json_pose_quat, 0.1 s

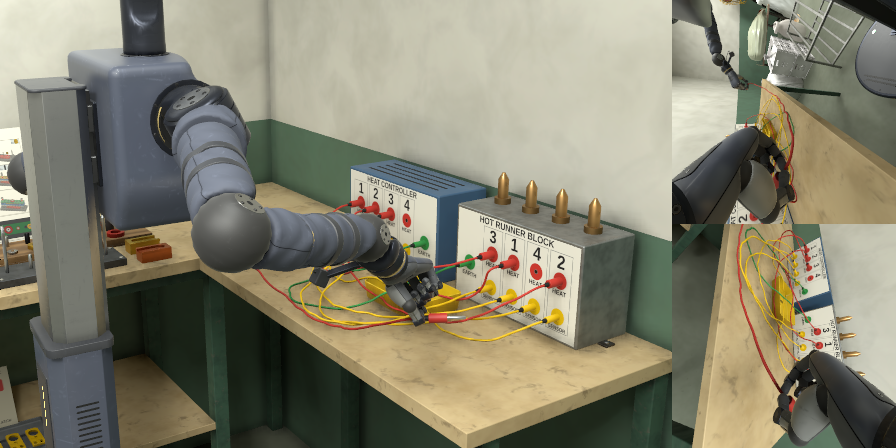R 376 -371 964, 40 -31 -86, 62 79 1, 0, tips 18 37 107, 19 52 108, 7 44 68, -10 41 60, -22 40 55. L 331 317 955, 64 -10 -76, 15 99 0, 0, tips 17 -36 106, 20 -50 108, 6 -44 70, -10 -41 62, -21 -40 56. Base. Camera -403 -1475 1542, 46 84 -29, 87 -49 0
{"right": {"position": [0.376, -0.371, 0.964], "rotation": [0.251, 0.317, 0.911, -0.082], "gripper": 0.000, "thumb": [0.018, 0.037, 0.107], "index": [0.019, 0.052, 0.108], "middle": [0.007, 0.044, 0.068], "ring": [-0.010, 0.041, 0.060], "little": [-0.022, 0.040, 0.055]}, "left": {"position": [0.331, 0.317, 0.955], "rotation": [0.346, 0.070, 0.935, -0.026], "gripper": 0.000, "thumb": [0.017, -0.036, 0.106], "index": [0.020, -0.050, 0.108], "middle": [0.006, -0.044, 0.070], "ring": [-0.010, -0.041, 0.062], "little": [-0.021, -0.040, 0.056]}, "base": [0.000, 0.000, 0.000]}

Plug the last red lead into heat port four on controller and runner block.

{"right": {"position": [0.351, -0.370, 0.973], "rotation": [0.255, 0.248, 0.932, -0.067], "thumb": [0.018, 0.041, 0.105], "index": [0.020, 0.047, 0.105], "middle": [0.007, 0.044, 0.070], "ring": [-0.010, 0.041, 0.061], "little": [-0.021, 0.040, 0.055]}, "left": {"position": [0.307, 0.318, 0.967], "rotation": [0.345, 0.044, 0.937, -0.020], "thumb": [0.018, -0.041, 0.104], "index": [0.020, -0.046, 0.104]}}
